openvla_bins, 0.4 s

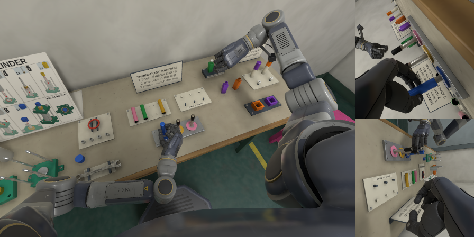R 172 -224 671, -49 7 87, -61 68 -40, 6, tips 17 32 106, 18 62 108, 6 43 74, -10 40 66, -21 39 60. L -56 45 623, -54 -61 58, -83 46 -30, 14, tips 15 -33 124, 23 -62 125, 6 -62 126, -10 -43 56, -22 -42 51. Base. Head -14 59. Camera 636, 0 -52 -86

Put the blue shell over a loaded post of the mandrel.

128 128 128 128 128 128 15 128 128 128 128 128 128 128 128 128 128 128 128 128 128 128 129 129 130 128 128 128 59 127 140 131 129 120 129 128 120 130 128 128 128 128 128 128 128 128 128 128 128
